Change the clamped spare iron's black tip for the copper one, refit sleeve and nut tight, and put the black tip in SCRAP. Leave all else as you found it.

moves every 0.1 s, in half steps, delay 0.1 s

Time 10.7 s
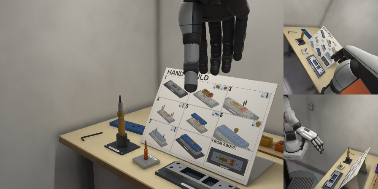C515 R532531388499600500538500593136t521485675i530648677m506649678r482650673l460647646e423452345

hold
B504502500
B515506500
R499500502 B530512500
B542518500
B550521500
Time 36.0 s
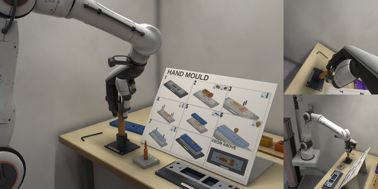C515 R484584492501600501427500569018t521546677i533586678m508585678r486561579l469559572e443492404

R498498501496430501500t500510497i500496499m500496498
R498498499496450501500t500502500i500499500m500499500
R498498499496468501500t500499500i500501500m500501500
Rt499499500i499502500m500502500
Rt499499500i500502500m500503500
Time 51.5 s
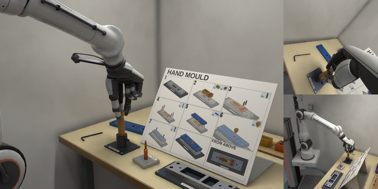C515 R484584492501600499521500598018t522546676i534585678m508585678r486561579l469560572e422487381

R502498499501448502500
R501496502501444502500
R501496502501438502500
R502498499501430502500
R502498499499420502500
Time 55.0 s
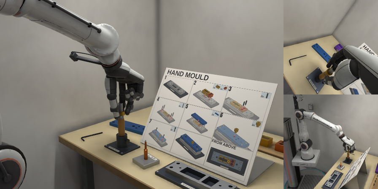C515 R484584492499600500550500587030t521540677i534592678m509592678r486557594l470556584e420487378

R500498500499538498500
R500498500499540498500
R500498500499542498500
R500500500498548499500
R500498500498554499500
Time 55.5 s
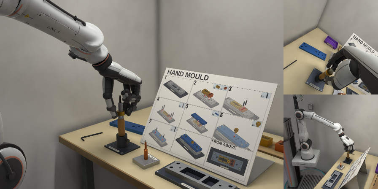C515 R484584492499600500580500560030t521540677i534592678m509592678r486557594l470556584e422487378

R500498500500564500500
R500500500500576500500
R500500500498586499500
R500500500496592499500
R500502500496598501500
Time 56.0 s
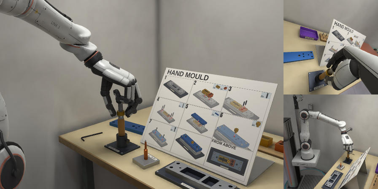C515 R484583493500600502600500490030t521541677i534592678m509592678r486557594l470556584e426488394

R500502500497602503500
R500502500497604503500
R498502501497604503500
R498502499497596503500t500505500i500495500m500495500
R499502498499586502500
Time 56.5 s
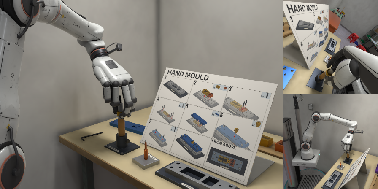C515 R484583493501600501549500413029t521541677i534591678m509591678r486557594l470556584e435497421

R499502498499566502500t500505500i499495500m500495500
R499502498499546502500t500499500i499495500m500495500
R499500498499528502500t500499500i500495500m500495500
R499500498499516502500t501503499i500499499m500499499
R500500500501500502500t501511498i499498499m500497498r500500497l500500498
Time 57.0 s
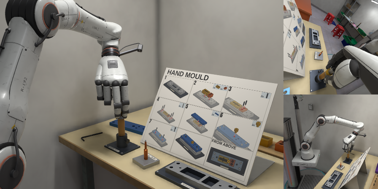C515 R484584493501600500510500401021t521543677i534585678m509586679r486557594l470556584e440502429

R500500500501482502500t502517496i499495498m500495497r500500496l501500496
R499498498500462500500t502517495i499493498m500493497r500500496
R499498496500440500500i499492498m500492497r500500496l501501496
R499498496500420500500t501516495r500500496l501501496
R501496498502406499500r500500496
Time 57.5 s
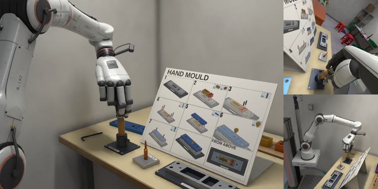C515 R484584493499600500552500414018t522546676i534585678m509585677r486557588l470556579e435497422

R501494498501396498500r499501496l500501497
R501494498501392498500r499501496l500501497
R501492498501392498500
R501492498502394499500r500501496l500501497
R501492498504402499500
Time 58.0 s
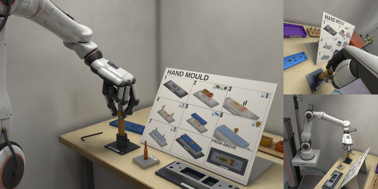C515 R484584493499600498600501497018t522546676i534585678m509585678r486558582l470558574e427488394

R501492498504410499500
R501492498504418499500r499502499l500501499
R501492498504428499500
R501492498504440499500
R502492499504450499500t500516496i498492497r500502499
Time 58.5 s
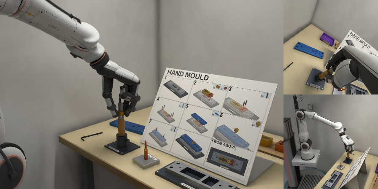C515 R484584492500600498576501565018t522546676i534585678m509585678r485560580l469559572e421487378

R502492499504456499500
R502492499502458501500
R502492499502460501500
R502492499502462501500
R502494499502462499500
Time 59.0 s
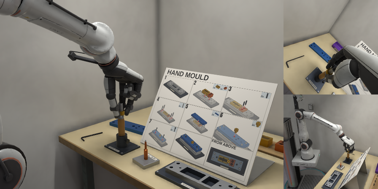C515 R484583492500600499545500589018t522546677i534585678m509585678r486561579l469559572e420487378

R502498499501458502500
R500500500501456502500
R500498500502454501500
R500496500502450501500
R502498499501448502500
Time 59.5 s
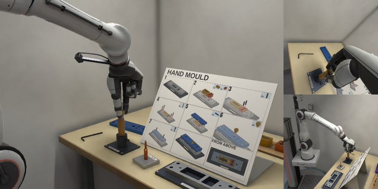C515 R484583493501600500503500600018t522546677i534585678m509585678r486561579l469559572e424487384

R502500499501448502500
R502498499499454502500
R500498500499466502500
R499500498499478502500
R499498498501490502500
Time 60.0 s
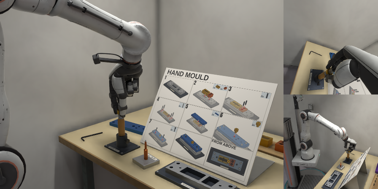C515 R484583493501600500466500594018t522546677i534585678m509585678r486561579l469559572e432488392

hold
hold
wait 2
Rt499516495
hold
R500498500
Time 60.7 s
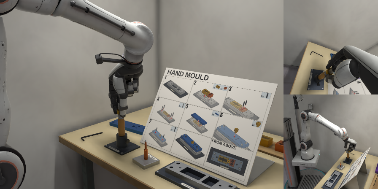C515 R484583493500600500465500594018t521546677i534585678m509586678r486561579l469559572e432488392

hold
hold
hold
hold
R500502500t501510498i499496499m500495498
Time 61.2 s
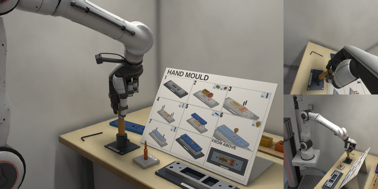C515 R484583493500600500465500594018t520546677i534585678m509586678r486561579l469559572e432488392

R500506500t500502500i500499500m500499500
Rt500499500i500501500m500501500
R499500498500502500500t500499500i500502500m500502500
R499492498502514501500t500499500i500503500m500503500
R499482498504528501500t500498500i500503500m500503500
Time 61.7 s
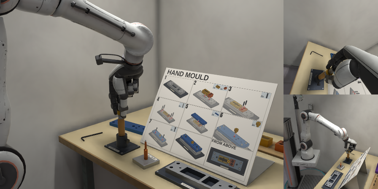C515 R484583493500600500467500594023t520543677i534587678m509587678r486561579l469559572e431488391

R499476496504534501500t500497499i500503500m500504500
R499476496504534501500t501503499i500497500m500496500r500496514l501496513
R499478498506532500500t501502500i500495500
R499480498506530498500t501501500
R499488498504518499500i500495500m500494500
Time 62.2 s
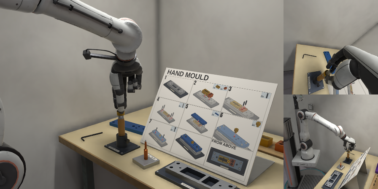C515 R484578493500600505498495600021t521544677i534585678m509586678r486557592l470555584e423487382

Ri500495500m500494500r500500501
R500498500500500500500i500495500m500494500
Ri500494500m500494500
Ri500494500m500494500
Ri500494499
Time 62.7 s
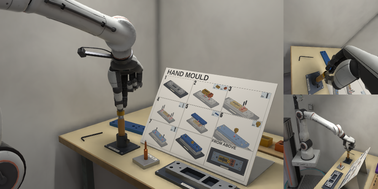C515 R484577493500600506503494600014t521543676i534578678m509577678r486557594l469555585e422487381

R499500498t500504500i499499499m500499499l501500499
Rt501509498i499498498m499497497r500501497l501501497
Rt501513497i498496498m499495497r500500496l501501496
Rt501511497i499495498m499495497r500500496
Rt501511497i499493498m500494498r500500496l501501496
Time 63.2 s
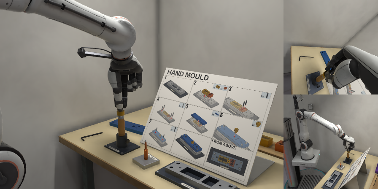C515 R484577493500600506503494600006t522548676i533576678m508575677r486557591l470556582e422487381

Ri499492498r500500496
R500494500r500501496l501501497
R499490498t500511497r500501496l500500497
R499490498r500501496l500500497
R499492498r500501496l500501497
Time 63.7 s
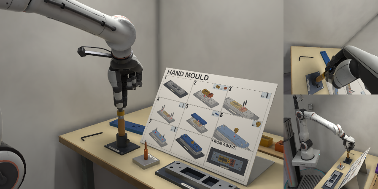C515 R484576493500600506503494600005t522548676i534575678m509574678r486558585l470557577e422487381

Rr499501496l500501497
hold
Rr499502498l500501498
hold
hold
R499488498
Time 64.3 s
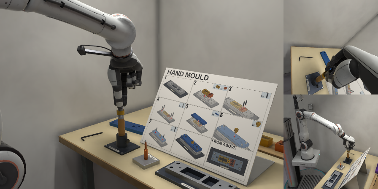C515 R484575493500600506503494600005t522548676i534575678m509574678r485560580l469559573e422487381

R499476498
R499462498
R499454498
R499450498
R499450498498500501500
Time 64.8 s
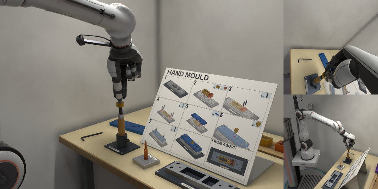C515 R484565493500600506503494600005t522548676i534575678m509574678r485560580l469559573e420487379

R500450500
R501452502500502500500
R494464508500508500500
R484478517500512500500
R475506530500518500500i497493497r500501499
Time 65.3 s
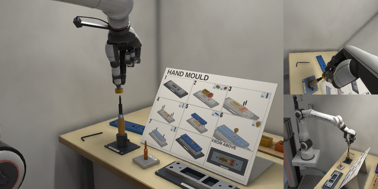C515 R483555495500600506508494600005t522548676i534575678m509574678r485560580l469559573e419487378

R469534538500524500500
R466558541500528500500
R464570542500530500500
R467574539502530499500
R472570533502528499500
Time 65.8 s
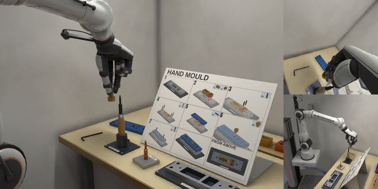C515 R474570506501600504534496594005t522548676i533576678m509574678r486561579l469559572e422487379

R475566528502526499500
R477568528502526499500
R480568525501526498500
R481568522501526498500
R484572517502526499500
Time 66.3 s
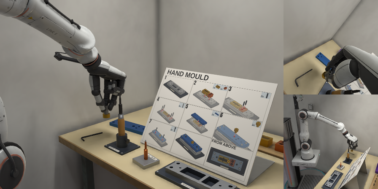C515 R468588513503600504556495583005t522548676i533576678m509574678r486561579l469559572e425487388

R486576517502526499500
R491570511502524499500
R495560504500518500500
R498544501500512500500
R499530498
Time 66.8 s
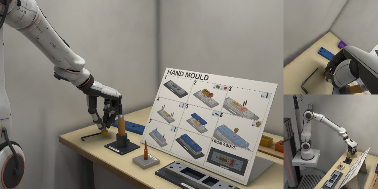C515 R466606516503600504571495571005t522548676i533576678m509574678r486561579l469559572e427489400

R499520498
R501512498
R501506498
R501502498
hold
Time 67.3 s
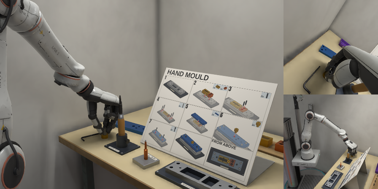C515 R466609516504600504571495570005t522548676i533575678m509574678r486561579l469559572e427489402

hold
Rt500507498i499494498m500497499
R501498498t500502500i500498500m500499500
Rt500499500i500501500m500501500
Rt500499500i500502500m500501500
Rt500499500i499502500m500502500
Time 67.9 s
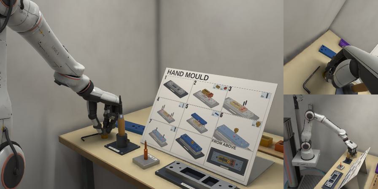C515 R466609516504600504571495570008t521546676i533576678m509575678r486561579l469559572e427489401

R500498500t500498500i500503500m500503500
R500488500t500494500i500509500m500509500r500499502l500499502
R499476498t500492500i500512500m500515500r500499505l501497504
R499454498t500495500m500512500r500498505l501497508
R501434498t500500501m500506500r500498509l501499505
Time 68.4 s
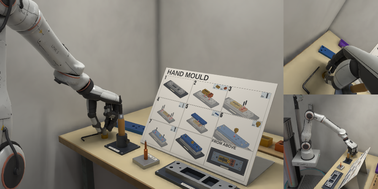C515 R466605516504600504571495570026t521540676i533587678m509587678r486559583l469557575e427489399

R510416497500502500500t500503500i501501500l500500503
R519404494500504500500t500504500r500500505l500500502
R529398492500504500500r500500503l500500502
R538398487500504500500r500500503l501500502
R548404480498504501500l501500502
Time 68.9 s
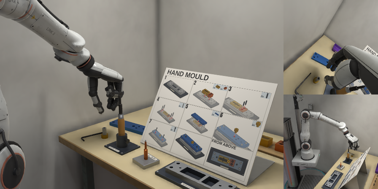C515 R471581515504600504573494568026t521543676i534590678m509590678r486558591l469556581e425487388

R551410468498504501500l501500502
R549418453500504500500r500500501l500500502
R542428438500506500500l500499502
R529454427
R512486428498504499500l501499501
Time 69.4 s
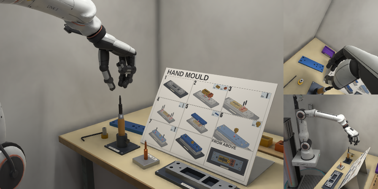C515 R483559503504600505575494565026t521543676i534590678m509590678r486558594l469556584e421487376

R503516445
R499538467
R500552485
R501554496
R500556500500502500500
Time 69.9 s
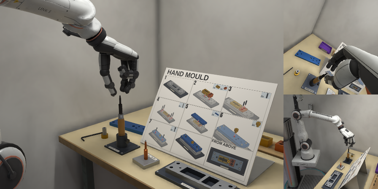C515 R484566492504600504576494564026t521543676i534590678m509590678r486557594l470555585e418488371

R500552500t500502500i500496500m500498500
R500538500t500505500i500494500m500495500
R500526500i500494500
R499512498t500504500i500494500m500495500
Rt500504500i500494500m500495500
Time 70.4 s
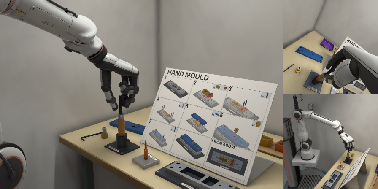C515 R484578492504600503577495564016t521547676i534584678m509585678r486557594l470555585e419488373

Rt500504500i500494500m500495500
Rt500504500i499493499m500495500
R500500500t500504500i499494499m500495500
Rt500504500i500498500m500495500
Rt500499500m500498500
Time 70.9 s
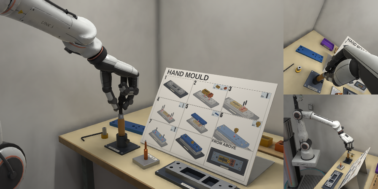C515 R484578492504600504577494564003t521552677i534575678m509578678r486557594l470555585e419488373

Rt500503499i499498499m500499499r500500499l500500499
Rt500505498i499497498m500499498r500500496l501501497
Ri499498499m500499499l501500496
R501498498i500498499r500500496l501501496
R501488498m500498499r500500496l500500496
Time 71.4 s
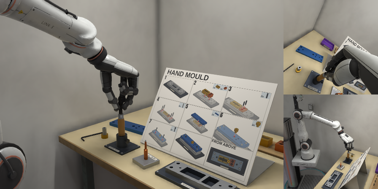C515 R484578492504600504577494564002t521554676i534576678m509578678r486557590l470556581e419488373

R500476500i499497499r500500496
R500464500r500501496l500501497
R500456500
R502450506498498499500
R504446520494496495500t501504499r499502498l500501499
